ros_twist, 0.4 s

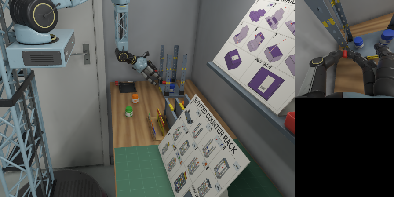R 656 506 910, 83 22 -51, 0 -92 -40, 9, tips 0 -17 175, 30 95 176, 0 15 177, -30 95 176. Base. Camera 349 -1068 1509, 15 88 -45, 99 -15 3

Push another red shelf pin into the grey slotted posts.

twist: {linear: {x: 0.017, y: 0.001, z: -0.002}, angular: {x: 0.01, y: 0.02, z: 0.00}}
gripper: {position: 0.000}
thumb: {thumb_x: 0.000, thumb_y: 0.000, thumb_z: 0.000}
index: {index_x: 0.000, index_y: 0.000, index_z: 0.000}
middle: {middle_x: 0.000, middle_y: 0.000, middle_z: 0.000}
ring: {ring_x: 0.000, ring_y: 0.000, ring_z: 0.000}
cmd_vel: {linear: {x: 0.000, y: 0.000}, angular: {z: 0.000}}
